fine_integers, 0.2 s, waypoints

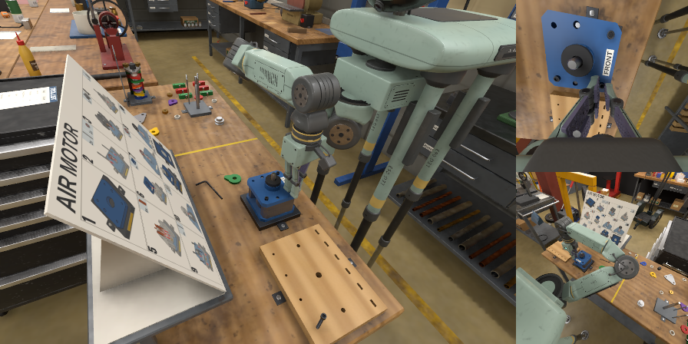R 483 130 81, 0 -1 -100, -99 -14 0, 8. Base. Camera 812 504 524, -39 -66 -64, -89 46 7
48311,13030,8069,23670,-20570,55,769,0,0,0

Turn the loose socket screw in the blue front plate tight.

48710,13130,8069,17344,-26195,-60,591,2,-2,1
